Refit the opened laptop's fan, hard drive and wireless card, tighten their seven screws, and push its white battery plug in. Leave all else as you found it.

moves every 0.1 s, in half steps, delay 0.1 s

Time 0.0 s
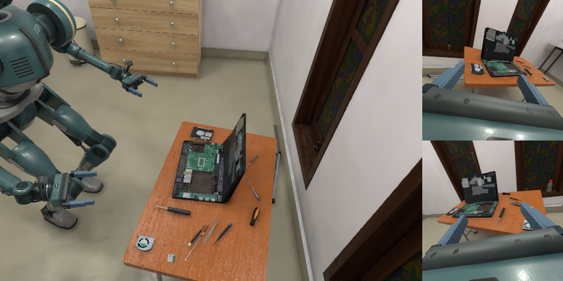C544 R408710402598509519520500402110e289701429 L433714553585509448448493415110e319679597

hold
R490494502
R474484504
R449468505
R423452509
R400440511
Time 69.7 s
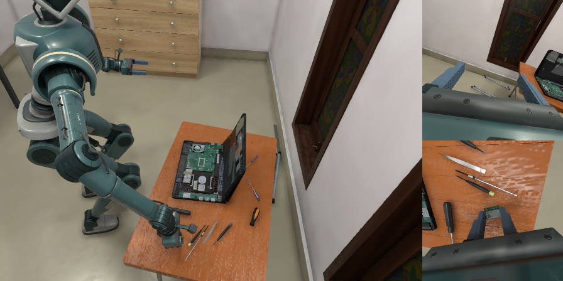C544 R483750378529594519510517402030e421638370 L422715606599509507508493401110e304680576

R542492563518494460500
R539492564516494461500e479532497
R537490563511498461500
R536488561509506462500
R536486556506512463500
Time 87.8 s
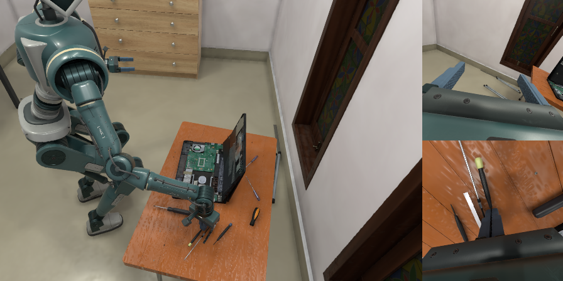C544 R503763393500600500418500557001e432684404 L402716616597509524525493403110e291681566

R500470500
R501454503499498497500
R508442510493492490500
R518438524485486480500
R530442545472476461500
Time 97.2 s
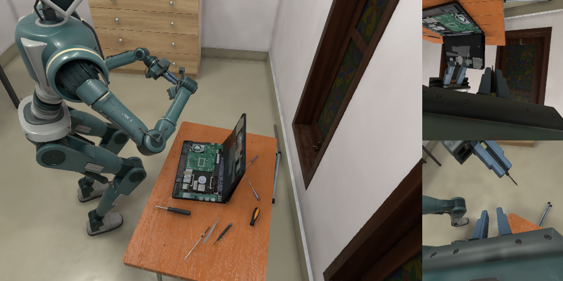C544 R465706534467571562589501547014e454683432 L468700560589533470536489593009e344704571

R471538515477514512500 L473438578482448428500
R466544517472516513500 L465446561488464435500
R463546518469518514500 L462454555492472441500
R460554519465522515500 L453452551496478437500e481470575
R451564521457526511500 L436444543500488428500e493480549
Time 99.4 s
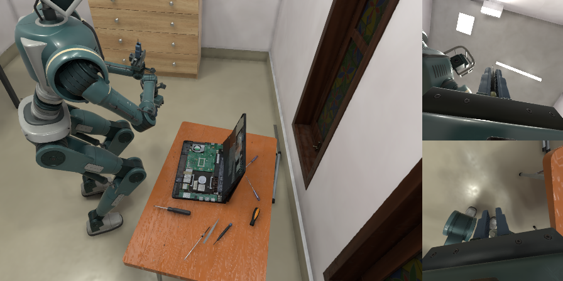C544 R435750547500600500591500459014e439692470 L421669582516406470516472595009e343696589

B504497453
B505496444
B506496435
B506496429
B506495423
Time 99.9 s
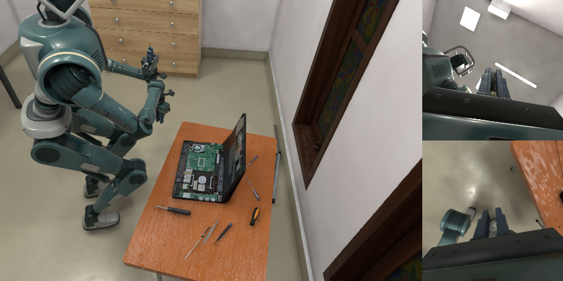C544 R447750532500600500582500442014e436692454 L440669569510406467534472590009e366696591

B506495421
B507495420
B507495423
B506495426
B506495432
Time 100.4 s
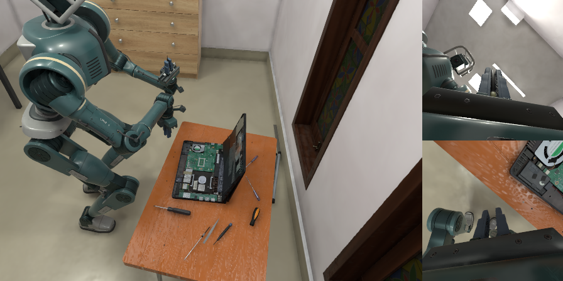C544 R459750505500600500562500422014e426692434 L462669543500406466558472576009e398696585

B505496441
B504497451
B503498461
B502499473
B501499486
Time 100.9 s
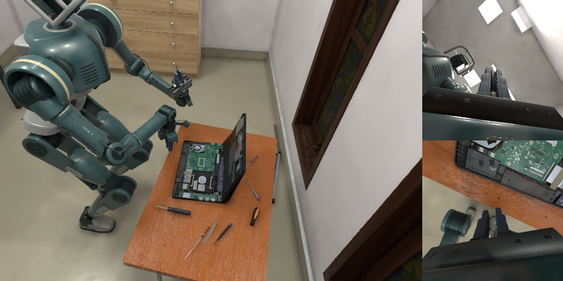C544 R462750486500600500546500411014e417692424 L472668523494406466572472564009e415696577

hold
hold
hold
hold
R500502500
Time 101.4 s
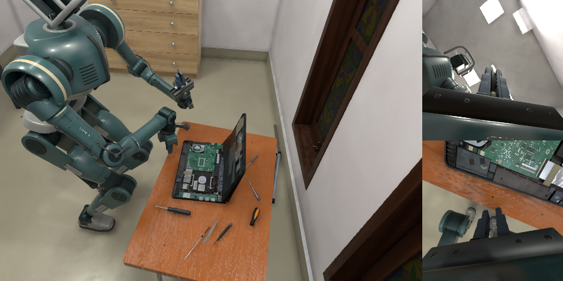C544 R462750485500600500545500411014e417692424 L473669522493406466572472563009e416696577

R502510501
R506524501e508494502
R511540501e514490504
R513548500e511494509
R509544500
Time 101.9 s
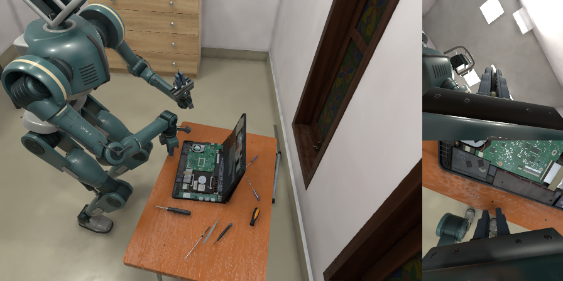C544 R464757485500600500545500411014e419691425 L473669521493406466572472563009e416696577

R504536500
R502524501
R502516501
R500516500
R500518500
hold
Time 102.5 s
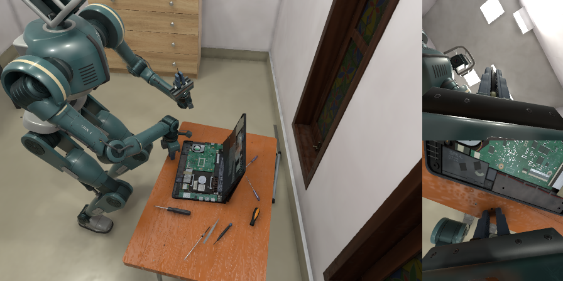C544 R464762485500600500545500411014e419691427 L473668521493406466572472563009e416696577

hold
R500508500
R500500500
R504498502
R505498502
hold
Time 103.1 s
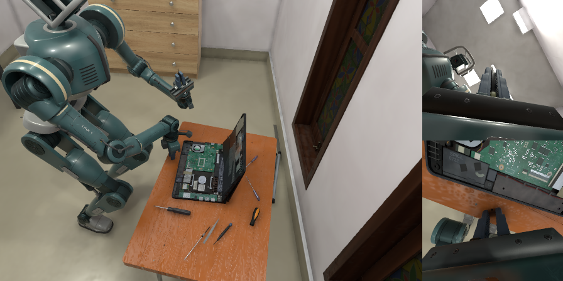C544 R465761485500600500545500411014e419691427 L473668522493406466572472563009e416697577

R502502501
hold
R500504500
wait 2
R500504500500500500497
hold
R499504502500500500497
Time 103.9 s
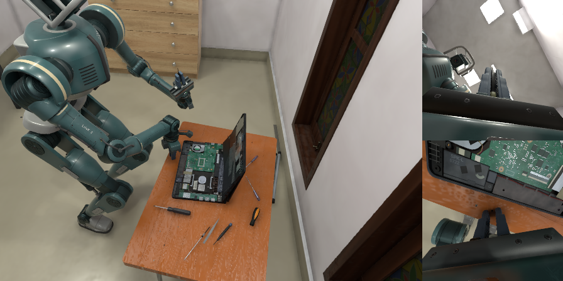C544 R465762485500600500545500411012e419691427 L473668521493406466572472563009e416696577

hold
R498504499500500500497
hold
hold
hold
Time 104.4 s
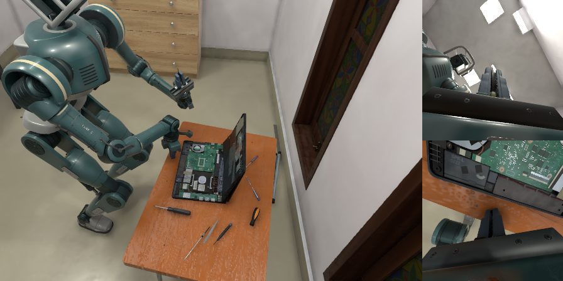C544 R465762486500600500545500411004e419691427 L473668521493406466572472563009e416696577

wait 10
R498498499
R498490499
R500470500
R503450499
R509426495503498499500
R515406491505496498500
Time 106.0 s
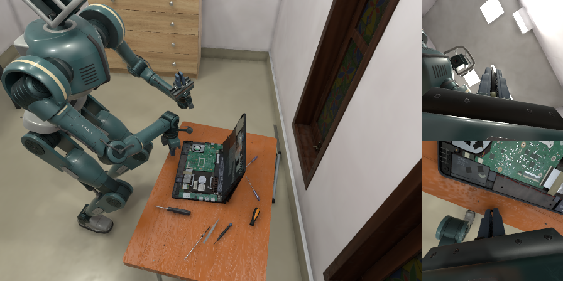C544 R466752485501600500545500411004e421689423 L473669521493406466572472563009e416696577

R525390485508494497500
R532380482511490496500e522472466
R537374477513488495500
R536372475513488495500
R534370474513488495500
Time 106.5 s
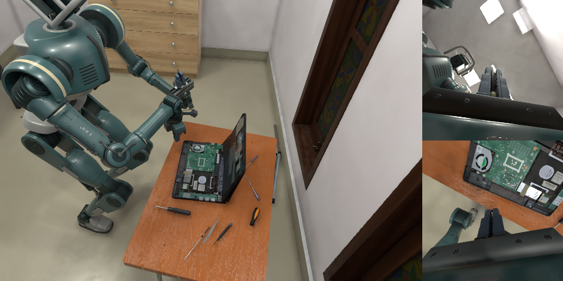C544 R473720480504599511553507415004e427681414 L473669521493406466572472563009e416696577

R529368476513488495500e540434457
R522366477513488495500e546414448
R517366477512488497500e542404447 L501500498
R514364478512488497500e534400450 L505504485499500502500
R510364478513490495500e525404459 L511508466497498503500
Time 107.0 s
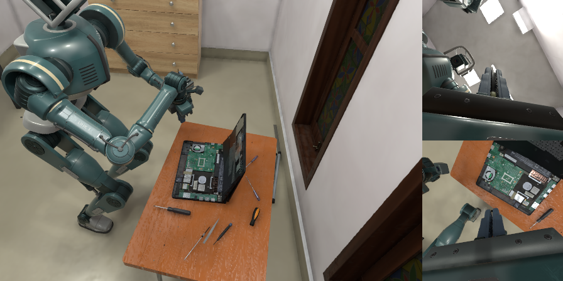C544 R479685473507597522562513423004e437660401 L473669520494406467573473563009e416697576

R505368480513490495500e517404462 L523516436496498505500
R500380485512490497500e511420472 L531522409496498505500
R500408491512492499500e505442480 L535524386
R499444497509494500500e501460487 L532522376
R502486505504496500500e499484493 L528518376503500499500
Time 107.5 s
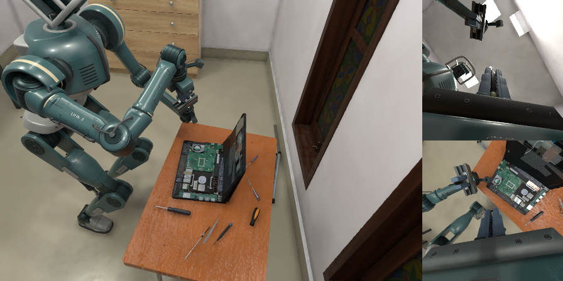C544 R479659470507594533568519430004e440641394 L481674496496405470572477565009e425700553

R502518510e498506499 L524514390506500496500
R501528512 L519510416506502496500
R501522507 L511506448504502495500
L503504475
hold
